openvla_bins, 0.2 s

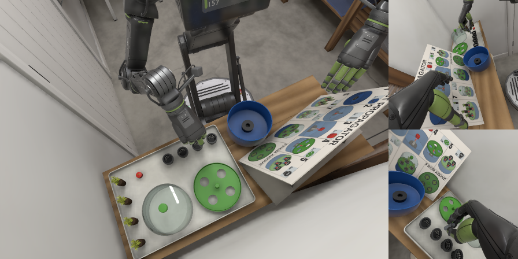R 8 19 710, 10 37 92, 60 72 -35, 4, tips 15 36 124, 24 55 126, 6 55 125, -10 42 58, -21 41 53. L 421 -171 666, 10 37 92, 60 -76 24, 96, tips 15 12 123, 21 -106 124, 4 -106 125, -13 -107 122, -28 -104 102. Base. Camera 811, -9 -37 -93

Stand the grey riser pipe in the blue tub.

162 113 129 127 124 119 0 128 128 128 128 128 128 128 128 128 128 128 128 128 128 128 128 128 128 128 128 128 255 128 128 128 128 128 128 128 128 128 128 128 128 128 128 128 128 128 128
